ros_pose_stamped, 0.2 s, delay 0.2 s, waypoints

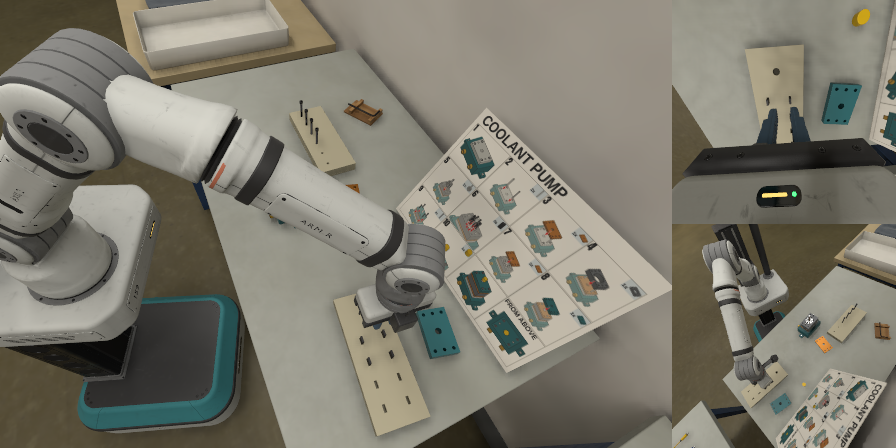R 658 -169 101, 0 1 -100, 97 24 0, 18. Base. Camera 526 -362 693, 9 56 -83, 100 -8 5
pose: {position: {x: 0.6577, y: -0.1688, z: 0.1010}, orientation: {x: -0.617, y: -0.787, z: -0.003, w: 0.001}}
gripper: {position: 0.0178}
base: {forward: 0.0000, left: 0.0000, turn_left: 0.000}

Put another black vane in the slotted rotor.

pose: {position: {x: 0.6803, y: -0.2127, z: 0.0570}, orientation: {x: -0.617, y: -0.787, z: -0.002, w: -0.002}}
base: {forward: -0.0002, left: 0.0000, turn_left: 0.000}
